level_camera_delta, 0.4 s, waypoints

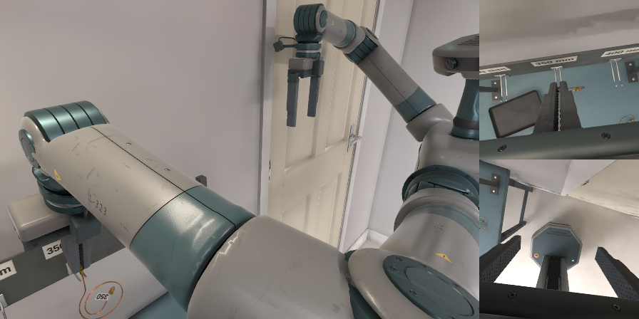R 184 205 824, 0 100 0, 59 0 81, 128. L -261 330 367, -30 91 29, 69 0 73, 4. Camera 669, 0 38 92, 100 0 0

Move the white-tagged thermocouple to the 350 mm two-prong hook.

R500500500500500500500 L487512512500500500496
